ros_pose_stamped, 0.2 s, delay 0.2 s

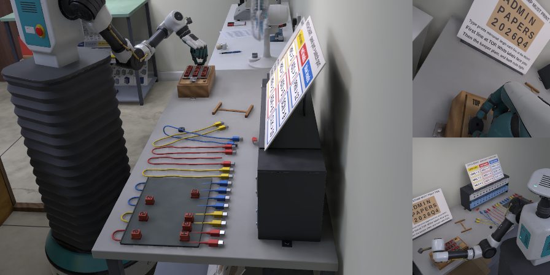R 523 -311 926, 0 0 -100, 7 -100 0, 9, tips 10 31 124, 17 63 125, 7 45 63, -10 42 56, -22 42 51. Base. Camera -1095 -1350 1570, 74 47 -48, 51 -86 -7
pose: {position: {x: 0.5231, y: -0.3110, z: 0.9263}, orientation: {x: 0.999, y: 0.034, z: 0.002, w: 0.002}}
gripper: {position: 0.0087}
thumb: {thumb_x: 0.0097, thumb_y: 0.0307, thumb_z: 0.1238}
index: {index_x: 0.0165, index_y: 0.0635, index_z: 0.1255}
middle: {middle_x: 0.0069, middle_y: 0.0454, middle_z: 0.0630}
ring: {ring_x: -0.0097, ring_y: 0.0420, ring_z: 0.0562}
little: {little_x: -0.0220, little_y: 0.0423, little_z: 0.0507}
base: {forward: 0.0000, left: 0.0000, turn_left: 0.000}

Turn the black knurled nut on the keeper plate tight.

pose: {position: {x: 0.5230, y: -0.3105, z: 0.9268}, orientation: {x: 1.000, y: -0.023, z: 0.002, w: 0.002}}
gripper: {position: 0.0000}
thumb: {thumb_x: 0.0220, thumb_y: 0.0452, thumb_z: 0.1199}
index: {index_x: 0.0171, index_y: 0.0500, index_z: 0.1217}
middle: {middle_x: 0.0069, middle_y: 0.0451, middle_z: 0.0632}
ring: {ring_x: -0.0107, ring_y: 0.0430, ring_z: 0.0552}
little: {little_x: -0.0217, little_y: 0.0423, little_z: 0.0506}
base: {forward: 0.0001, left: 0.0000, turn_left: 0.000}
